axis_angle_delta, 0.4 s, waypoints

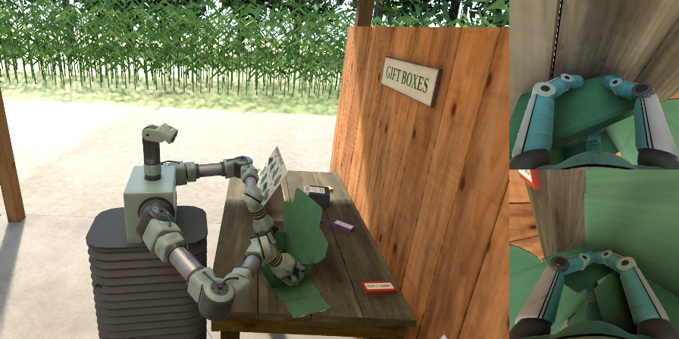R 563 -250 23, 69 19 -70, -72 32 -62, 0, tips 0 -6 145, 4 2 145, -11 2 146. L 502 -25 29, 39 -2 -92, 70 66 28, 43, tips 0 25 148, 24 -13 146, -31 -18 147. Base. Camera 168 -1367 904, 17 92 -36, 99 -16 5

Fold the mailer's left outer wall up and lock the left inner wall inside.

right position: 0.0 0.2 -1.8; rotation: 0.67 -0.75 -0.02 3.5; gripper: 2.5; thumb: 0.0 2.1 -1.4; index: -2.4 -1.4 -2.1; middle: 3.1 -1.3 -2.4
left position: 0.1 -0.1 -0.1; rotation: 0.47 0.64 -0.61 0.2; gripper: 2.7; thumb: 0.0 -1.0 -0.1; index: 0.0 0.0 0.0; middle: 0.0 0.1 0.0
base: 0.0 0.0 0.0
